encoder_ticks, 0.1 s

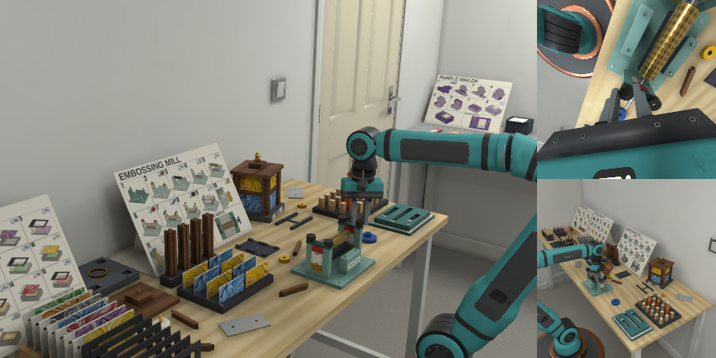R joints 7 -31 126 0 85 55, 339 -36 124, 0 0 -100, 89 46 0, 24. Base. Camera -58 1508 756, 38 -87 -31, -91 -41 2
2131,1691,3487,2049,3012,2674,24,0,0,2048

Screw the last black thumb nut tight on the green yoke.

2133,1692,3486,2052,3015,3082,0,0,0,2048
